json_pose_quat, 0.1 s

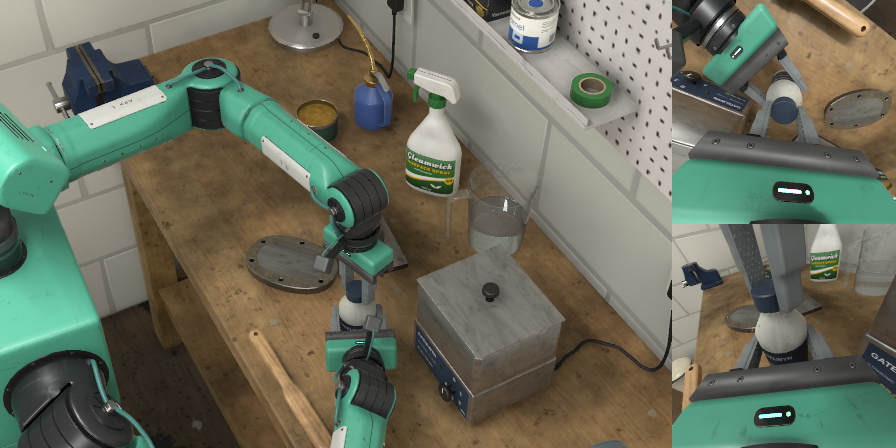R 570 -25 78, 36 90 -24, 93 -38 0, 61. L 569 -30 148, 0 0 -100, -33 94 0, 36. Camera 60 -1088 1528, 28 63 -72, 91 -42 -1
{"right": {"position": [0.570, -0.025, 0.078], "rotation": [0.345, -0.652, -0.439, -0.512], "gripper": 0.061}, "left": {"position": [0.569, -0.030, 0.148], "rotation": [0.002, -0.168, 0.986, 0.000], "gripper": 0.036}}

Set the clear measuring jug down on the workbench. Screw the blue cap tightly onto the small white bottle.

{"right": {"position": [0.571, -0.024, 0.079], "rotation": [0.346, -0.655, -0.439, -0.509], "gripper": 0.054}, "left": {"position": [0.569, -0.030, 0.146], "rotation": [0.002, 0.076, 0.997, -0.001], "gripper": 0.028}}
